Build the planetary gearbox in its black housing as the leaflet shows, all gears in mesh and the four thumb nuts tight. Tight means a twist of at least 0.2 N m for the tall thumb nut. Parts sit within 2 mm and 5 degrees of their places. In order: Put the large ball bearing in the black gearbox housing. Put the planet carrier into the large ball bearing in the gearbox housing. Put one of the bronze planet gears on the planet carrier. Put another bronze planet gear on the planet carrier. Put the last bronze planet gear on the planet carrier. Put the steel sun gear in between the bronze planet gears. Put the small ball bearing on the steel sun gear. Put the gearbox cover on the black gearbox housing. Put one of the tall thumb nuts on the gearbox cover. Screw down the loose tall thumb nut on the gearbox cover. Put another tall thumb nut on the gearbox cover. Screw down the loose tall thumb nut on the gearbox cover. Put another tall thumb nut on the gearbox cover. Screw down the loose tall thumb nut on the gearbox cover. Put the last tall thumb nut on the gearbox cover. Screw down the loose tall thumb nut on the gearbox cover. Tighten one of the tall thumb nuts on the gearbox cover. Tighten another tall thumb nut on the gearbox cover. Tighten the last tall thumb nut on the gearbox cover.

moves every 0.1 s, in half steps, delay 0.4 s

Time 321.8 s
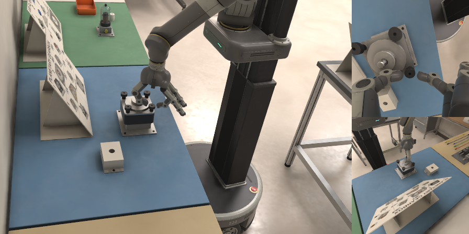C536 R502729577500600500599500488031t500472658i530622660m500526661r470622659e570588569

R499452504499486504500
R498454512502464513500
R497468516503446519500
R499486518500436522500
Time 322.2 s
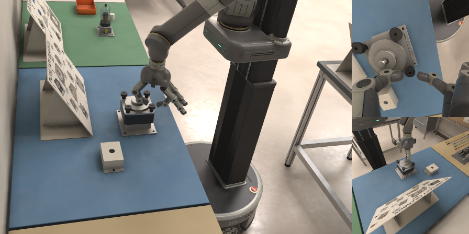C536 R502727577500600500599500488030t500472658i530623658m500526661r470624657e570587570

R497498520501436520500
R495500517499446516500
R498500514500456512500
R498502512500462510500
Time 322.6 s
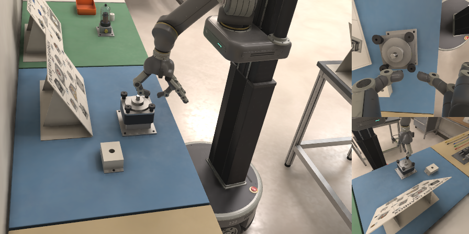C536 R501718580487599498596513525030t500472658i530623658m500526661r470624657e574575579

R498502512501462508500
R498502512503462507500e456478545
R498500512503462507500e471486529
R498500512503462507500e496500499
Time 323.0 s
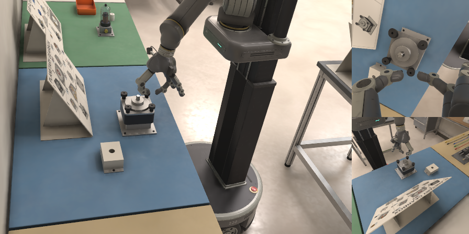C536 R500719583479598493581521555030t500472658i530623658m500526661r470624657e568568588

R498502510503460507500e511510482
R498502512505452507500e509512481
R495502519507440507500
R494500523511430508500
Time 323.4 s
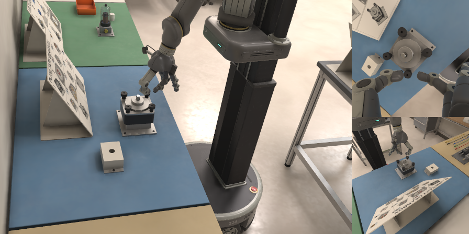C536 R500719585477596488560524576030t500472658i530623658m500526661r470624657e559563596

R494500523513424508500
R494500523513420506500
R492500523513418504500
R492498523516418501500
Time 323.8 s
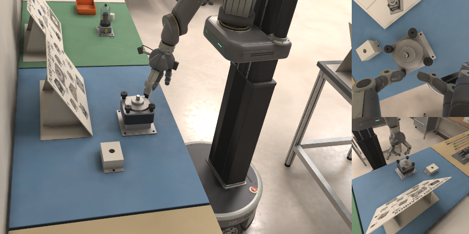C536 R499719589478596483524522595030t500472658i530623658m500526661r470624657e560565593

R492498523519418495500e477504506
R492500521521420494500e481512495
R492504521524422492500e487518483
R493512519524430492500e488524474
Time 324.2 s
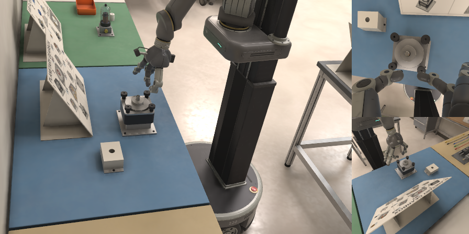C536 R497719594486597482456510589030t500472658i530623658m500526661r470624657e554566594

R493528515519446495500e483532469
R497540508513466496500
R499542504506486499500
R502534502
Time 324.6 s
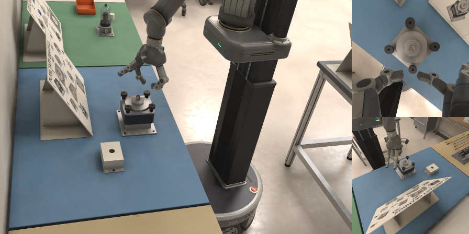C536 R496720598497600492416502555030t500472658i530623658m500526661r470624657e552568593

hold
R500502500500500500500
hold
hold
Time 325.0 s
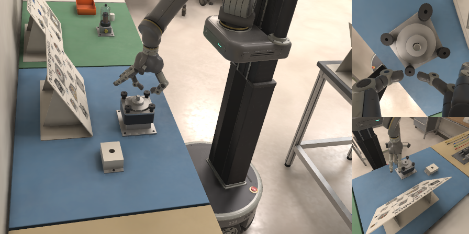C536 R496728600501600500407501536030t500472658i530623658m500526661r470624657e547575587

R500500500
hold
R500500500500502500500t500505500m500494500
R500500500500504502500
R500500500500506502500
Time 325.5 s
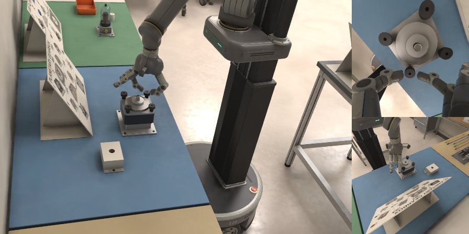C536 R496729600501600500407501535030t500472658i530623658m500526661r470624657e546576587

R500500500500506500500t500503500m500494500
R498500500500508500500t500503500m500494500
R498500500500508500500t500499499m500497499
R500500500500514500500t500501498i500499500m500495497r500497503
R500502500500530500500t500504497i500498501m500493496r500495504
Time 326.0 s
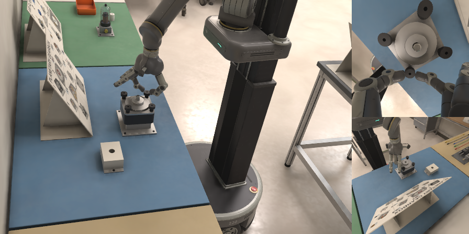C536 R496729600500600500408500538021t500476658i530623658m500521661r470624657e546576587

R502500500500542500500i500498501m500494497r500495505
R502500500500546500500i500501499r500495504
R502500500500546500500t500505498i500502498m500493497r500495504
R500500500500546500500t500506498m500492497r500498501
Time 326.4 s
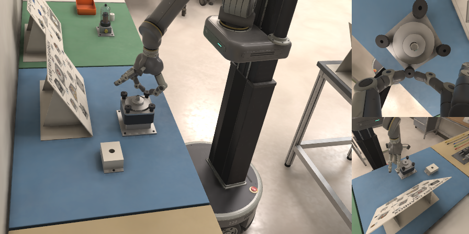C536 R495729600500600500411500545019t500476658i530623659m500518660r470624657e547576586

R500500500500546500500t500506497i500502498m500491496r500502498e516518478
R500500500500546500500
R500502500500546500500t500507497i500503497m500490495r500505496
R500502500500546500500t500507496i500504497m500489494
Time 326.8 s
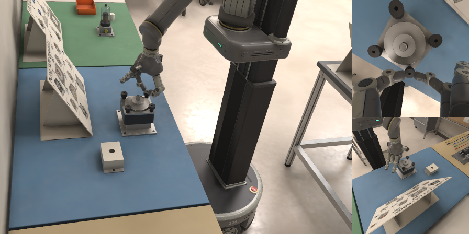C536 R496729600500600500431500572018t500476658i530616664m500518660r470616664e549579582

R500500500500540500500
R500500500500524500500t500508496i500504497m500487494r500503497
R500500500500512500500
Rt500509496i500500499m500486493r500502498
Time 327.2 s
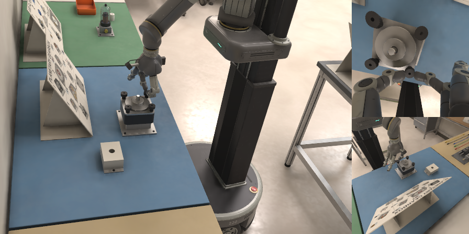C536 R496729600500600500461500592018t500477658i530613667m500518660r470613667e552582578

hold
Rt500510495i500499500m500484492r500504497
hold
R500502500500504500500t500511494i500503498m500483491r500504497
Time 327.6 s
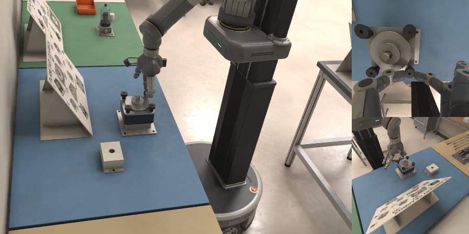C536 R496729600500600500481500598018t500477658i530615665m500518660r470612668e554584576

R500502500500516500500
R500502500500522500500t500512494i500504497m500481490r500502498
R500502500500516500500
R500502500500510500500t500513493m500480489r500502498
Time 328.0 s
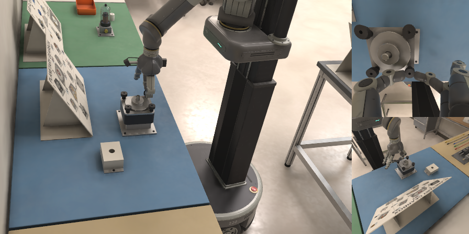C536 R496729600500600500481500598018t500477658i530609669m500518661r470610669e554584576

Ri500497502m500479488
hold
Rt500514492i500495503m500478487r500504497
hold
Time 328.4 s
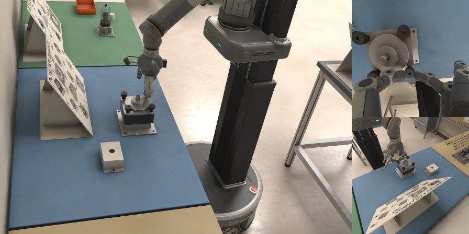C536 R496729600500600500493500600018t500477658i530612667m500518661r470608670e555585575

R500502500500504500500t500515491i500496502m500477486r500504497
R500500500500512500500t500516491i500495503m500476485r500504497
R500500500500516500500i500494503m500475485
R500502500500516500500i500494503r500504497
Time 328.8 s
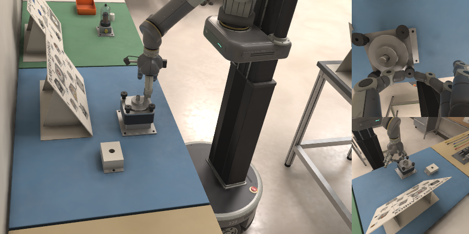C536 R496729600500600500495500600018t500477658i530610669m500518661r470606671e555585575

R500502500500514500500
R500502500502510500500t500517490i500495502m500474484r500504497
R500502500502506500500i500495502
R500502500500504500500
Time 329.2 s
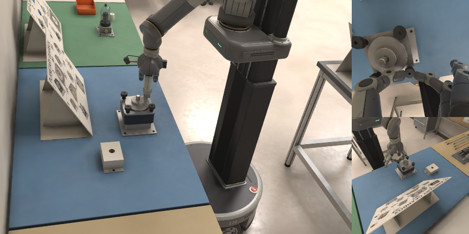C536 R496729600500600499502501600018t500477658i530604672m500518661r470605672e556585574

hold
hold
R500502500500502500500t500510494m500483491r500504498
R500502500500506500500t500502499m500497499r500501500
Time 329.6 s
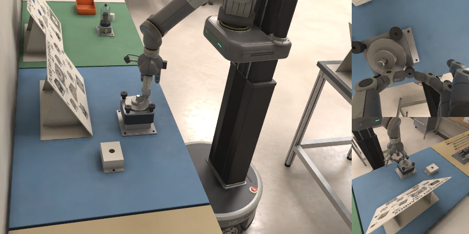C536 R496729600499600500510500599018t500477658i530598675m500518661r470603674e557586573

R500502500500508500500t500499500m500501500e506510491
R498502500500500500500t500497500m500503500
R498502500500462500500t500496500m500504500
R498500500500422500500t500494500i500506497m500508500r500505497
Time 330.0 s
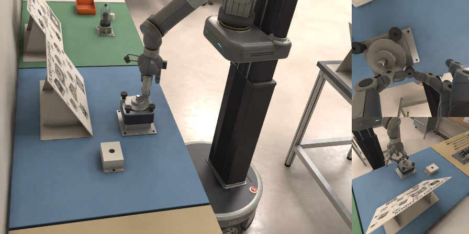C536 R496729600499600500511500599018t500477658i530596675m500518661r470602674e557586573

R500498502500410500500t500496500i500517491r500513491
R500498500502412500500t500498500i500520488m500504500r500518487
R500500498502414500500i500519488r500514490
R500500500500416498500i500513490
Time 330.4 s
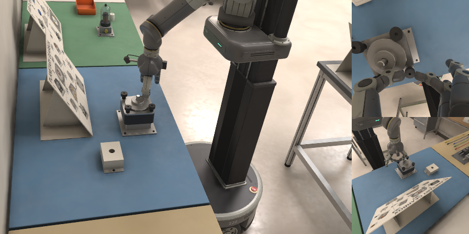C536 R496729600499600500494500600023t500474658i530596675m500521661r470601675e555584575

R500500502500416498500t500501500i500509493r500505496e474480530
R498500500500422500500i500504496r500505496
R500500498500452500500i500505496r500506495
Rr500506494
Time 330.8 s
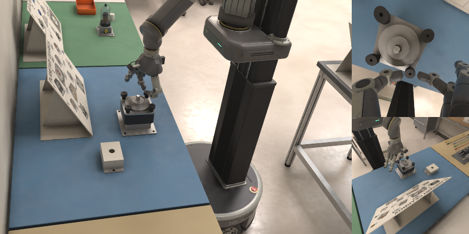C536 R496729600499600500432499573031t500471658i530618663m500526660r470615665e549578583

Rr500504496
Ri500501499r500503497
Rt500504500m500495500
R500500500500504500500t500505500r500504496
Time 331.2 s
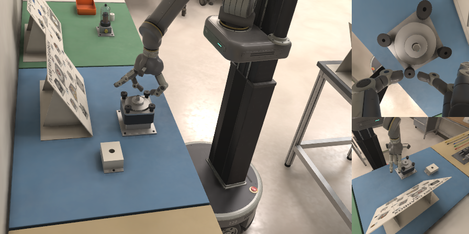C536 R495729600500600500407500536031t500472658i530622660m500526660r470621661e546576586

R500500500500506500500m500495500
R500500500500506500500t500504500m500494500
R500500500500506500500t500498500m500495500
R500500500500508500500m500495500
